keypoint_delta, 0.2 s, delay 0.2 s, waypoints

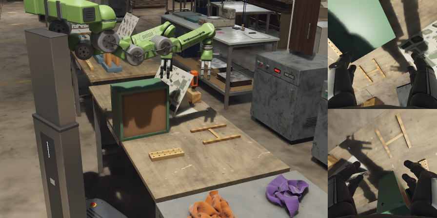R 244 645 2064, -1 100 0, -13 0 -99, 99, tips 19 -58 147, 18 57 146, -18 57 147, -18 -57 147. L 16 645 2096, -2 100 1, 14 0 99, 126, tips 19 74 146, 18 -74 146, -18 -74 146, -18 74 147. Base. Camera 988, 0 39 92, 100 0 0

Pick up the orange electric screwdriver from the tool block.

R499500499502499496502501505t500500500i500499501m500500500r500501501 L500500499500499500500499500t500500500i500500500m500500500r500500500 B590531419
